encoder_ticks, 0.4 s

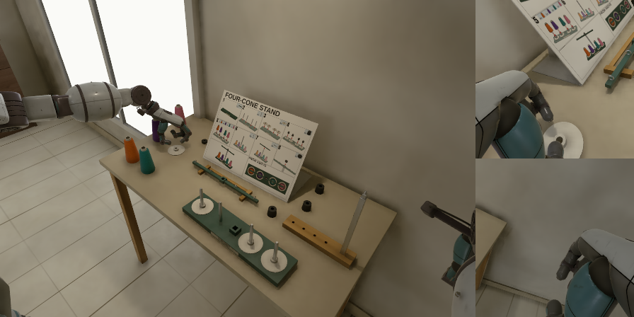R joints 88 68 -79 90 66 -49 28, 776 -497 242, -1 -1 -100, 100 0 -1, 20, tips 24 30 133, 25 87 135, 9 54 93. L joints 28 56 -16 81 83 -52 -26, 649 520 34, -7 -18 -98, -94 35 0, 20, tips 24 -30 133, 25 -87 135, 9 -54 92. Torso joints 520. Base. Camera 204 -492 789, 49 62 -61, 79 -61 1
3044,2824,1146,3068,2799,1489,2368,20,24,30,133,25,87,135,9,54,93,2367,2682,1863,2966,2996,1455,1748,20,24,-30,133,25,-87,135,9,-54,92,520,0,0,2048

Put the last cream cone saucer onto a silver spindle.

3044,2823,1146,3068,2799,1489,2368,21,24,29,133,25,87,135,9,54,92,2371,2665,1858,2941,2995,1461,1733,16,24,-31,133,25,-85,135,9,-54,92,520,0,0,2048
